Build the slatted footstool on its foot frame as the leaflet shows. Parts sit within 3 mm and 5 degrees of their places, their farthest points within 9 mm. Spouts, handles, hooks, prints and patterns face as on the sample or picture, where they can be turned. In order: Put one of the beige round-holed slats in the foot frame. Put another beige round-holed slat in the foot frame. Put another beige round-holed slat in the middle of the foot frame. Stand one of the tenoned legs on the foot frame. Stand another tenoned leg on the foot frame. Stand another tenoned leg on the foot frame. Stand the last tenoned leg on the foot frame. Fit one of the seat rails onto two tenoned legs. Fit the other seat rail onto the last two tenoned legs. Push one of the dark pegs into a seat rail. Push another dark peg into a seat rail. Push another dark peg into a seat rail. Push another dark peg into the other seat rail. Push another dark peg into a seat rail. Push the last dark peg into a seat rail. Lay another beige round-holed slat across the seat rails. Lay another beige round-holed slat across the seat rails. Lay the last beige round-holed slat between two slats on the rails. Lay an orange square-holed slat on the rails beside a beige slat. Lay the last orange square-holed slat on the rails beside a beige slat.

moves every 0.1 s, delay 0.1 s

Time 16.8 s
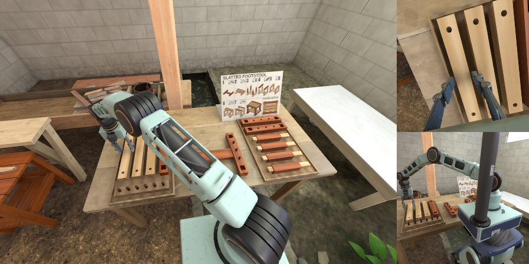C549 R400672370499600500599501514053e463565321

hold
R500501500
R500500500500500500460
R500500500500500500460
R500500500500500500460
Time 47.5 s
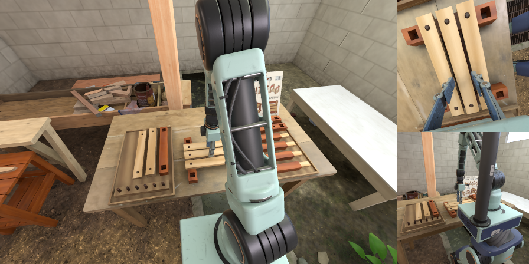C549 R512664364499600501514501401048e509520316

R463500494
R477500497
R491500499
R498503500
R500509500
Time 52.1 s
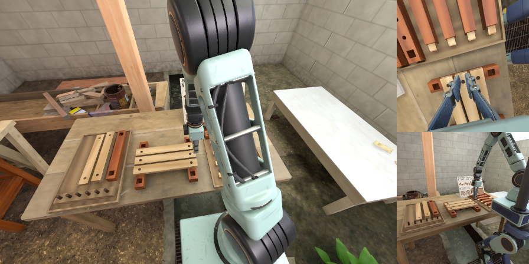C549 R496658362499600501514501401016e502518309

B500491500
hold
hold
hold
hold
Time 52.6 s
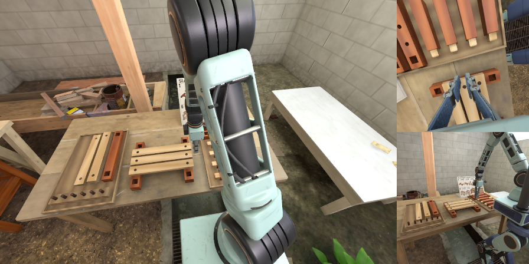C549 R496658362499600501514501401016e502518309

hold
R507496503500500501500
R515493507500500503500
R528495512499500509500
R538500516497500514526
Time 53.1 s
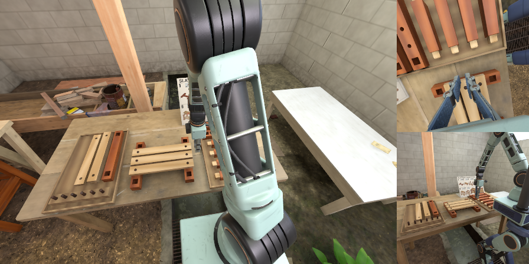C549 R499657363497600501514501401016e505517309

R543503518497500518500
R543503519497500519500
R543503519497500519500
R543505519498500520500
R545506519498500520500
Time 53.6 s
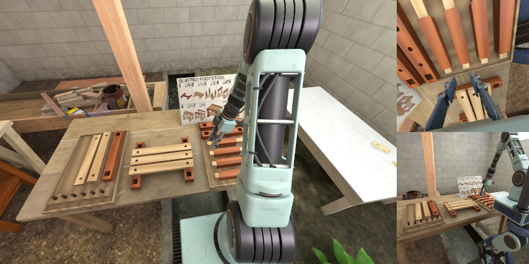C549 R521657373467594495514500401042e533523322

R545506519497500519500
R543506519497500519500
R544507519498500519500
R543508518498500518500
R542509518498500518500
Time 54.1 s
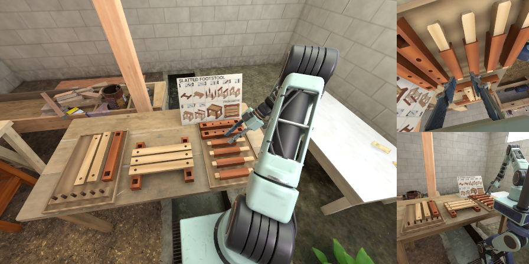C549 R545660383435576491515501401042e561545334

R535510515498501514500
R528511512499501508500
R514510507500500503500
R505511503
R500507501
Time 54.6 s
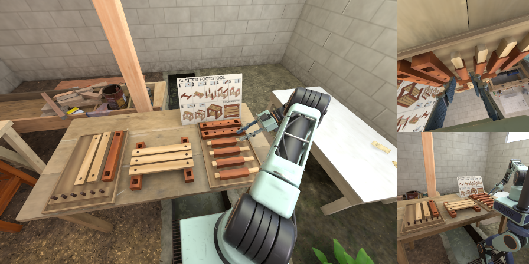C549 R563665390421560489515501401042e577573338

hold
hold
hold
hold
R500506501
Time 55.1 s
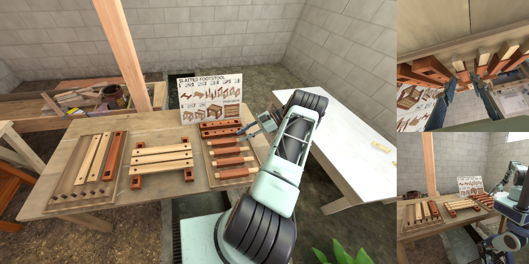C549 R563667390421560489514501401042e577574339

R501512501
R501515501499500500500
R500515500
R499517500
R500516500
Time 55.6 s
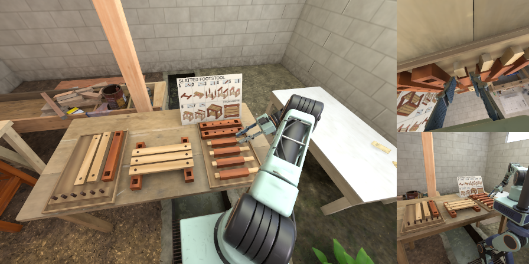C549 R563673390421560489514500401042e578580339

R500510500
R500504500
hold
hold
R500500500500500500460
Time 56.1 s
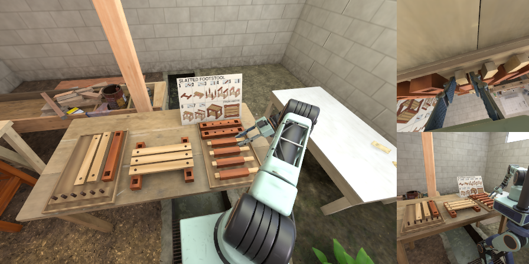C549 R563678390421560489514500401042e578584340

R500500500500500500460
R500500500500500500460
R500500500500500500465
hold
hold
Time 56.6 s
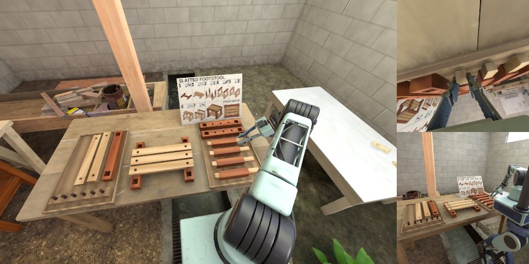C549 R563678390421560489514500401023e578584340

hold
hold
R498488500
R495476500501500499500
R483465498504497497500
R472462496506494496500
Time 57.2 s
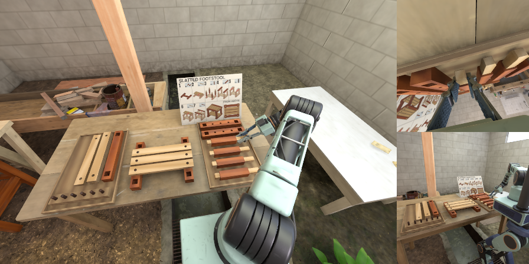C549 R562673390421561490514501401023e577578339

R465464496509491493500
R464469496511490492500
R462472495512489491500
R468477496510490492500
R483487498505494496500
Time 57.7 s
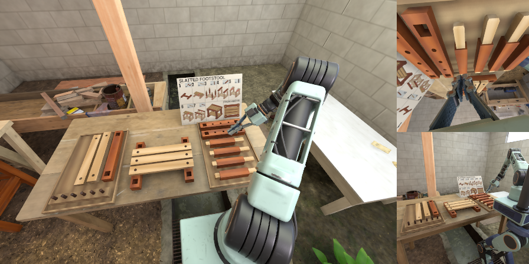C549 R544655388432573490530516406000e563547335

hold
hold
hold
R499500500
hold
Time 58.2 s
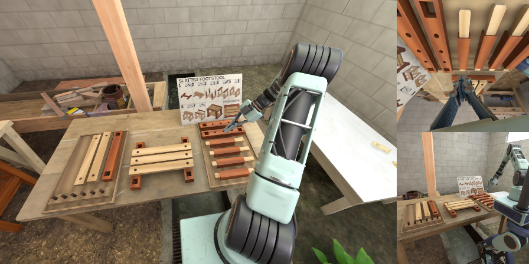C549 R539651388435576490536519408000e559542333

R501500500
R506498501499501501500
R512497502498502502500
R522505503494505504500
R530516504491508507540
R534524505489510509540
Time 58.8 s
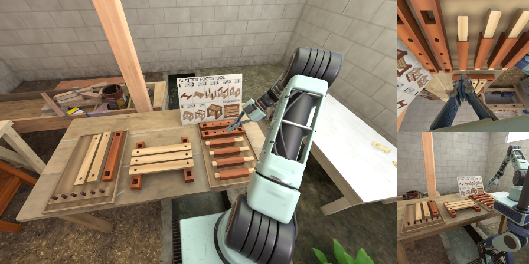C549 R545651389433573489532516407000e563545334

R533525504489510509540
R526523503491508507536
R518520502494506504500
R509516501497503502500
R503512500
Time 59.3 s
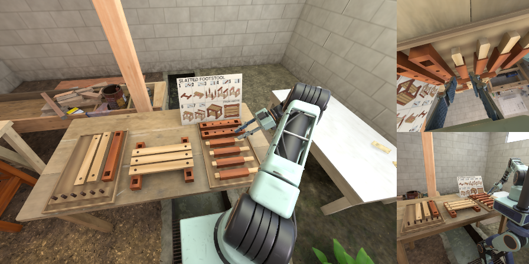C549 R560664390421561489516502401042e575570339

R500507500
hold
hold
hold
hold
R500505501
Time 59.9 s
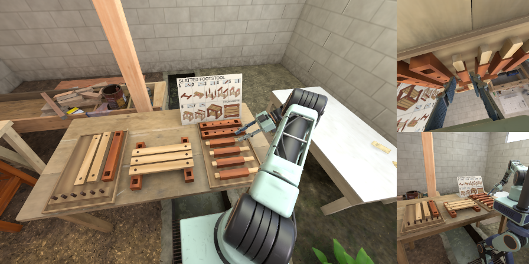C549 R561667390421560489515501401042e576573339

R500511501499501500500
R500516500
R500516500500500500500
R500516500
R500514500
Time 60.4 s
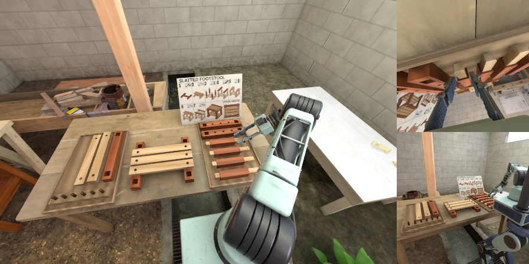C549 R561674391421560489514501401042e577579340

R500510500
R501505501
hold
hold
R500500499500500500460
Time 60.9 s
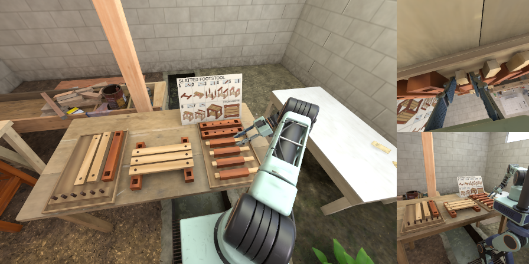C549 R561678391421560489514501401042e577583340

R500500500500500500460
R500500500500500500460
R500500500500500500465
hold
hold
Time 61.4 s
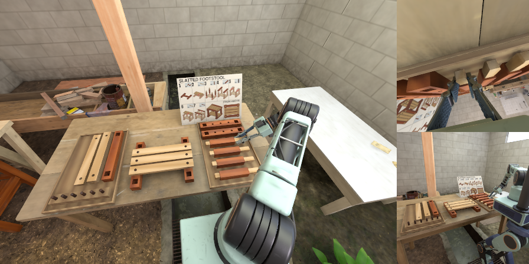C549 R561678391421560489514501401023e577582340

hold
hold
R499488500
R496476499501500499500
R485466499503497498500
R473463497505494497500
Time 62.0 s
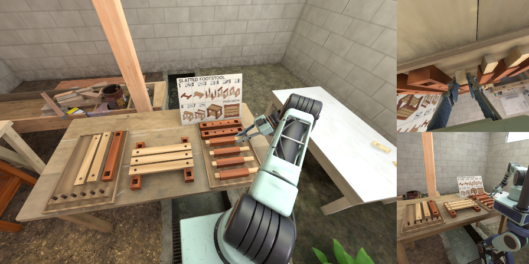C549 R560673390422561490514501401023e576576340

R466463496508492494500
R465467495511490493500
R463470495512489492500
R463474495512489492500
R462475496512488492500
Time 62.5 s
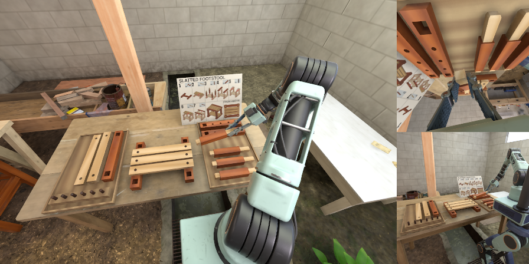C549 R543655389432572490530515406023e562547335

R462475496511488492500
R461477496511489492500
R460478495512489492500
R459478495512489492500
R461480496512489492500
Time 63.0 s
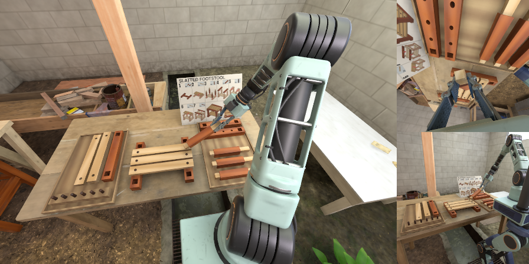C549 R521642386447585495553528420023e545526324

R459481496512489492500
R459482495511489492500
R458482495512489492500
R457483496512489492500
R456484496512489492500
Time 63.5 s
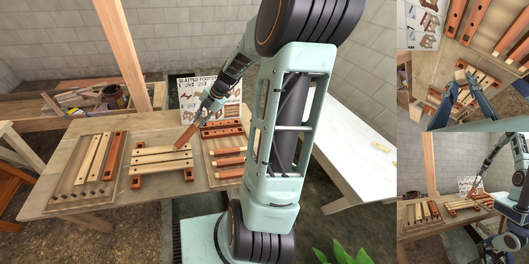C549 R498632384463592507573534440023e531514310

R457486496512489492500
R457486495512489492500
R456487496512489491500
R456488496512490491500
R455489496512489492500
